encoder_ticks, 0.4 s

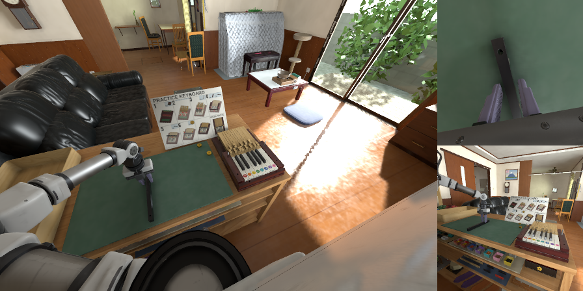R joints -67 100 111 103 85 68 -35, 708 157 40, 0 0 -100, 2 -100 0, 26. Torso joints 628. Base. Camera 245 -30 660, 65 -25 -72, -37 -93 0
1290,3182,3308,3224,3012,2821,1652,26,628,0,0,2048

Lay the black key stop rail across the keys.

1292,3175,3316,3222,3021,2814,1648,0,628,0,0,2048
